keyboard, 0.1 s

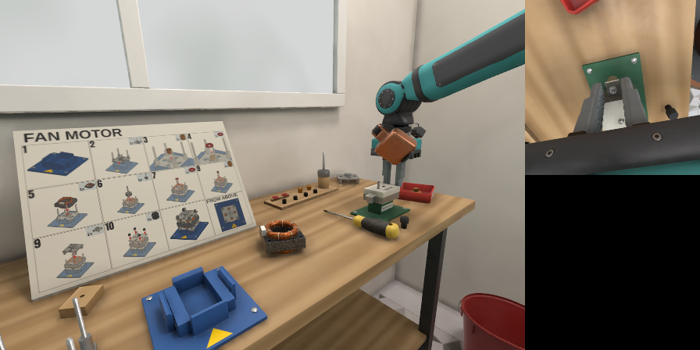R 353 186 642, 0 100 0, 56 0 -83, 22. Camera 262, -1 22 97, 100 5 0

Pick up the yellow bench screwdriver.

> r12
